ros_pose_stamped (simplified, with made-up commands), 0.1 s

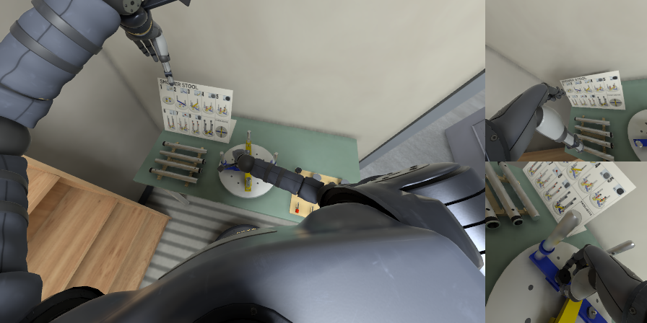R 480 -129 69, 0 0 -100, 100 -9 0, 14, tips 7 25 124, 17 64 125, 7 44 70, -10 41 63, -22 40 57. L 603 25 539, 0 0 -100, -100 0 0, 96, tips 15 12 123, 21 -106 124, 4 -106 125, -13 -107 122, -28 -104 102. Base. Head -20 62. Camera 111 -22 819, 44 -16 -88, -34 -94 0
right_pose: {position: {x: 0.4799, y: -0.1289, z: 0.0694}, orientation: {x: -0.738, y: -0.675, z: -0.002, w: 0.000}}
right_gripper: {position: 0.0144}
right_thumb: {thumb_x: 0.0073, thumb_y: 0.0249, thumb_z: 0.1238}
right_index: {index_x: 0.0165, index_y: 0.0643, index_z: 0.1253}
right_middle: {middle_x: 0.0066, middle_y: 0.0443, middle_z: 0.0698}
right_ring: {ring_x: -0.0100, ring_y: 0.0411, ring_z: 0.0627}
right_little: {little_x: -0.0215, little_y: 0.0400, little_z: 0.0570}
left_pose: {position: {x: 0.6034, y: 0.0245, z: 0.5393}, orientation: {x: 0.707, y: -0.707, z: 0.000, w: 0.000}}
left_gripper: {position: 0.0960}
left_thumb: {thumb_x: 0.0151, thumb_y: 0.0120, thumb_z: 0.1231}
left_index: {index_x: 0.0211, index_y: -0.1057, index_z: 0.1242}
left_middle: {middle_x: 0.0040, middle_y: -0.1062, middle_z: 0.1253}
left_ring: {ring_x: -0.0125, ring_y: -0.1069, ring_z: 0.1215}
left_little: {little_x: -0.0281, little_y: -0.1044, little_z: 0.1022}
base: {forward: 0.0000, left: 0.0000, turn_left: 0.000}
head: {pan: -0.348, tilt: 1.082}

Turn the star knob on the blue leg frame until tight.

right_pose: {position: {x: 0.4795, y: -0.1292, z: 0.0700}, orientation: {x: -0.741, y: -0.671, z: 0.000, w: 0.000}}
right_gripper: {position: 0.0127}
right_thumb: {thumb_x: 0.0172, thumb_y: 0.0219, thumb_z: 0.1238}
right_index: {index_x: 0.0145, index_y: 0.0683, index_z: 0.1253}
right_middle: {middle_x: 0.0066, middle_y: 0.0443, middle_z: 0.0690}
right_little: {little_x: -0.0212, little_y: 0.0401, little_z: 0.0571}
left_pose: {position: {x: 0.6030, y: 0.0243, z: 0.5394}, orientation: {x: 0.707, y: -0.707, z: 0.000, w: 0.000}}
head: {pan: -0.345, tilt: 1.081}
